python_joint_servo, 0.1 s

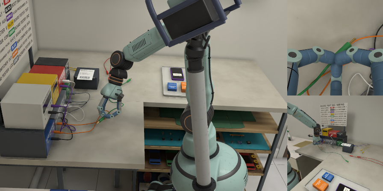R joints 4 -9 127 37 51 -39, 339 94 911, 11 45 -89, 97 15 19, 1, tips 0 -8 132, 6 4 130, -8 7 132. Torso joints 114. Base. Camera -117 1117 1683, 24 -83 -51, -95 -31 6
arm.servo_j([0.062, -0.155, 2.224, 0.650, 0.882, -0.688])
arm.gripper.move(0.001)
arm.move_thumb(0.000, -0.008, 0.132)
arm.move_index(0.006, 0.004, 0.130)
arm.move_middle(-0.008, 0.007, 0.132)
torso.move(0.114)
base.move(0.000, 0.000, 0.000)

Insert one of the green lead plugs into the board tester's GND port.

arm.servo_j([0.080, -0.138, 2.228, 0.734, 0.739, -0.510])
arm.gripper.move(0.000)
arm.move_thumb(0.000, 0.001, 0.126)
arm.move_index(-0.003, -0.001, 0.123)
arm.move_middle(0.003, -0.002, 0.122)
